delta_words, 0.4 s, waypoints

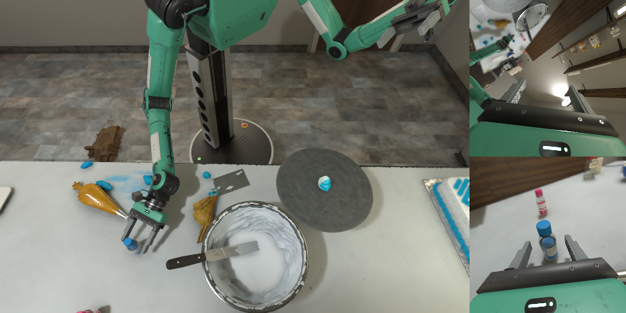R -337 795 209, -43 34 -84, -89 1 46, 70. L 407 363 599, -69 12 -72, 47 -68 -57, 89. Camera 843, -2 83 56, 100 3 0

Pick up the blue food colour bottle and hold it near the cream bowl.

R left 6 down 7 near 11 tipaway 0 L away 1 tipnear 1 cw 1 tipright 1 close 14
